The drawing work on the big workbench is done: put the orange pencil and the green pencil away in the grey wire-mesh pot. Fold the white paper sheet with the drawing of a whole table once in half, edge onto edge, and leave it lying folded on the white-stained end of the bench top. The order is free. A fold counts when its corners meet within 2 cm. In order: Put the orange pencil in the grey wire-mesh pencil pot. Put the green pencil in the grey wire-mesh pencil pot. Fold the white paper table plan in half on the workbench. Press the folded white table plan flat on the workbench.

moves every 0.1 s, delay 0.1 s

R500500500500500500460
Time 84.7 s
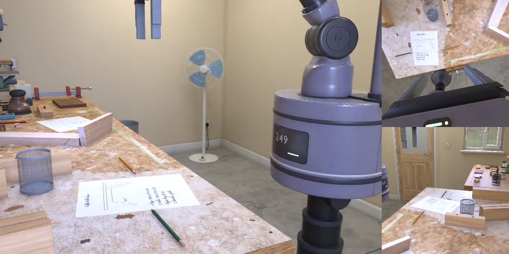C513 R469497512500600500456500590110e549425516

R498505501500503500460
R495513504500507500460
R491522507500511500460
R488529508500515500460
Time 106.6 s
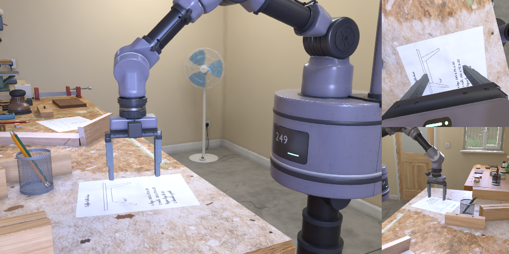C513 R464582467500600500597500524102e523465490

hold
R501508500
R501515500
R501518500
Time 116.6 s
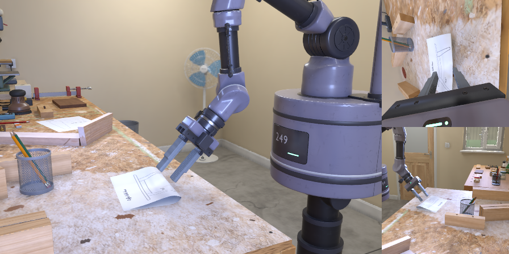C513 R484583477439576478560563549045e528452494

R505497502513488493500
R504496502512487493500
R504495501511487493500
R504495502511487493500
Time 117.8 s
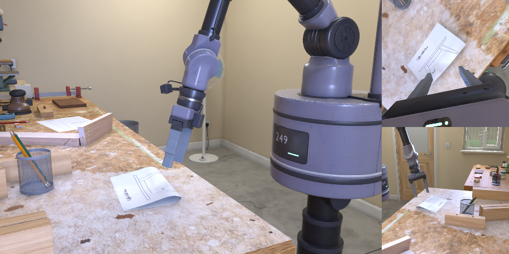C513 R487576479478597492523513597085e537439497

R496498498506485491500
R494500498506485491500
R494502498505485491500
R495504498504484491500
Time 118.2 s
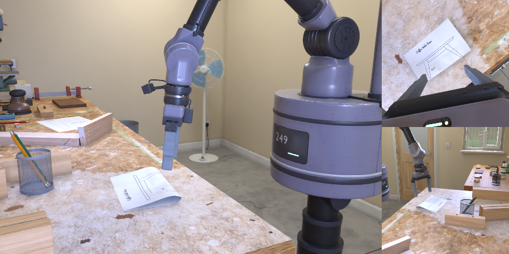C513 R485576478491600496503504600110e535442496

R495505498504484492500
R495505498502483496500
R496506498501483499500
R497505499500486500500
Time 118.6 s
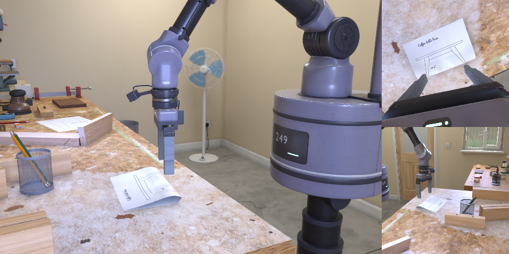C513 R483579477501600500475500597110e530449494

R497503499500490501500
R498502500500495500500
hold
R500500500
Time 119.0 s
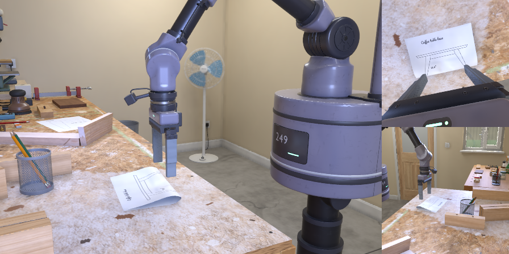C513 R482579477501600500466500594110e529450494

hold
R501502500
R501511500
R502520500
R501523500
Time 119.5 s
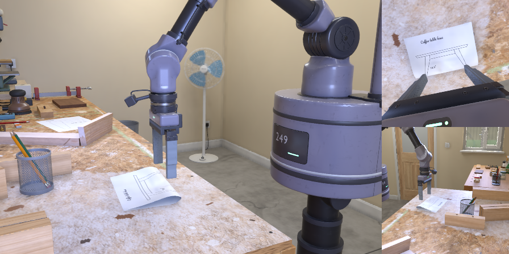C513 R482583477501600500466500594110e528453493

R500521500
R500517500
R500513500
R501507500
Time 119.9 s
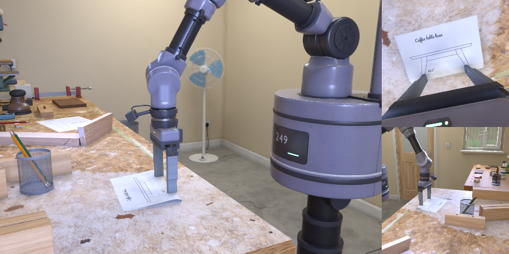C513 R482591477501600500466500594110e525458492

hold
hold
R501491500
R501479500
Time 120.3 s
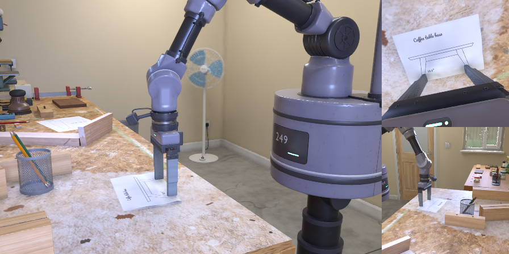C513 R482592477500600500466500594110e525458492

R502464501
R504454502
R507451503500500500500
R509453503
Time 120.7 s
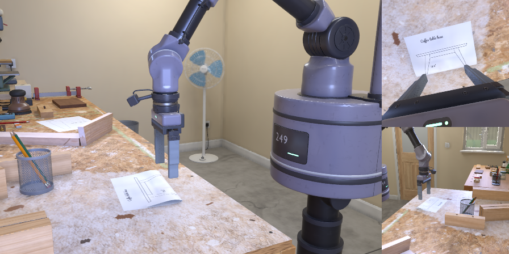C513 R484575477500600500466500594110e534444495

R509463503
R507474503
R503486501
hold
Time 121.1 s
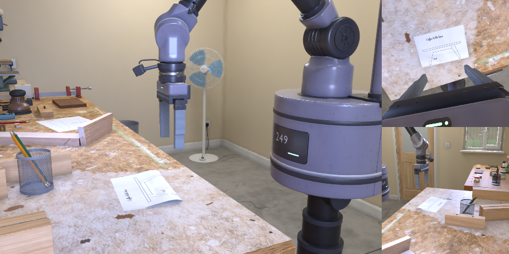C513 R487560478499600500466500594110e540435498

R500500500
hold
hold
hold
